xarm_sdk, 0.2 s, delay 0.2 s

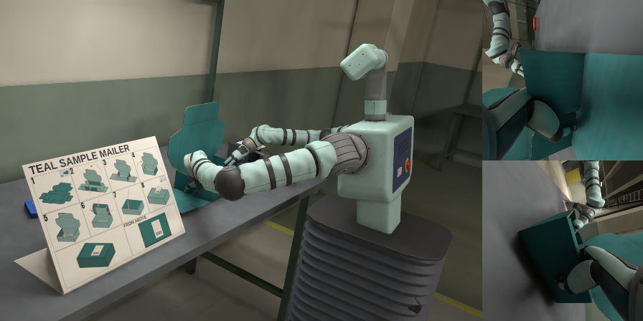R 607 -54 815, 44 18 -88, -2 98 18, 6, tips 12 36 102, 17 55 104, 3 56 104. L 613 184 794, 63 -2 -78, 9 100 4, 0, tips 14 -22 103, 17 -32 102, 4 -32 102. Base. Camera -280 1414 1441, 47 -82 -32, -84 -53 14
right.set_servo_cartesian([607.3, -54.1, 815.1, 168.1, 25.9, 176.1])
right.set_gripper_position(67)
right.move_thumb(11.9, 36.5, 101.9)
right.move_index(16.9, 54.9, 104.0)
right.move_middle(3.3, 56.0, 103.7)
left.set_servo_cartesian([613.2, 184.0, 794.0, 177.0, 38.6, 173.0])
left.set_gripper_position(0)
left.move_thumb(14.3, -22.3, 103.4)
left.move_index(16.8, -32.5, 101.5)
left.move_middle(4.1, -32.1, 101.5)
base.move(0.0, 0.0, 0.0)

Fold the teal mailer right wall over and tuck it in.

right.set_servo_cartesian([606.7, -50.2, 798.2, 168.7, 27.8, 176.1])
right.set_gripper_position(0)
right.move_thumb(15.9, 46.5, 97.9)
right.move_index(17.9, 54.8, 103.9)
right.move_middle(3.3, 55.8, 102.8)
left.set_servo_cartesian([614.1, 184.6, 783.6, 177.6, 40.4, 173.0])
left.move_thumb(15.0, -43.9, 95.9)
left.move_index(14.6, -22.3, 95.4)
left.move_middle(4.9, -29.3, 99.6)
base.move(0.0, 0.1, 0.0)
